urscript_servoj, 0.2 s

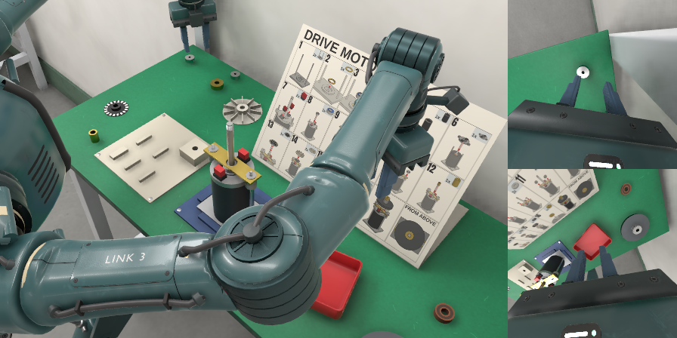R joints 109 34 -98 68 -76 99 -147, 559 -240 1046, -1 0 -100, 2 -100 0, 26. L joints 96 51 -119 51 -71 74 79, 548 498 852, 1 -1 -100, 99 -12 1, 42. Torso joints 347. Base. Camera 186 -603 1587, 30 62 -73, 90 -43 0
servoj([1.9023, 0.6003, -1.7156, 1.1921, -1.3300, 1.7212, -2.5700]) # right
rq_move(195) # right
servoj([1.6792, 0.8947, -2.0714, 0.8880, -1.2396, 1.2885, 1.3774]) # left
rq_move(157) # left
set_torso([0.347])
set_base([0.000, 0.000, 0.0000])

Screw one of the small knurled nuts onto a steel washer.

servoj([1.9033, 0.6013, -1.7154, 1.1952, -1.3299, 1.7214, -2.5681]) # right
servoj([1.7040, 0.9327, -2.0792, 0.9404, -1.2547, 1.2900, 1.4172]) # left
set_base([0.000, 0.000, 0.0004])
